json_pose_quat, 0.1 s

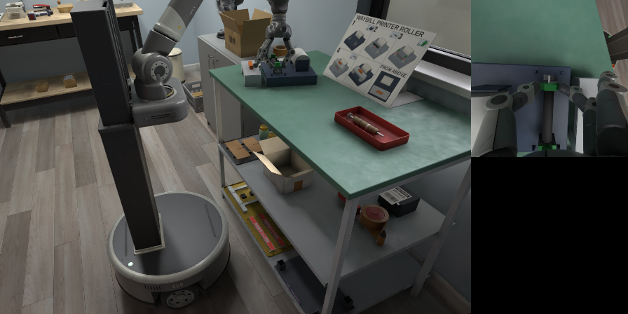R 608 149 979, -13 -34 -93, -98 22 5, 33, tips 0 -29 175, 30 102 174, 0 27 178, -30 95 176. Base. Camera 49 -1201 1478, 20 80 -57, 96 -27 -3
{"arm": {"position": [0.608, 0.149, 0.979], "rotation": [0.158, 0.620, -0.763, 0.092], "gripper": 0.033, "thumb": [0.000, -0.029, 0.175], "index": [0.030, 0.102, 0.174], "middle": [0.000, 0.027, 0.178], "ring": [-0.030, 0.095, 0.176]}, "base": [0.000, 0.000, 0.000]}

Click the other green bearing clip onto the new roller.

{"arm": {"position": [0.608, 0.149, 0.978], "gripper": 0.018, "thumb": [0.000, -0.023, 0.173], "index": [0.030, 0.106, 0.171], "middle": [0.000, 0.017, 0.175]}}
